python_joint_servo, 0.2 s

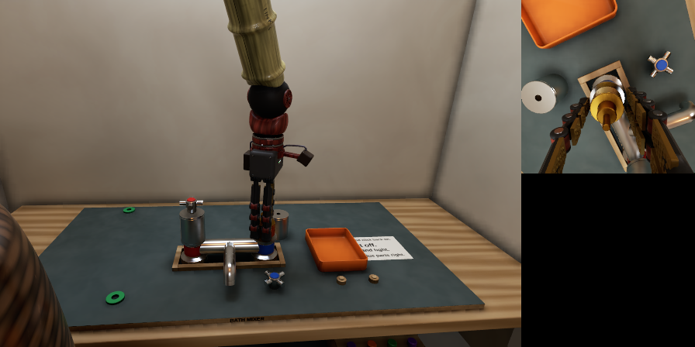R joints 20 43 35 72 1 29 -104, 621 -218 99, 1 0 -100, -99 13 -1, 53. Torso joints 417. Base. Camera -3 -287 448, 93 12 -34, 14 -99 3
arm.servo_j([0.357, 0.750, 0.611, 1.257, 0.012, 0.512, -1.808])
arm.gripper.move(0.053)
torso.move(0.417)
base.move(0.000, 0.000, 0.000)

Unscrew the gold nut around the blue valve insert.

arm.servo_j([0.356, 0.751, 0.611, 1.257, 0.006, 0.512, -1.278])
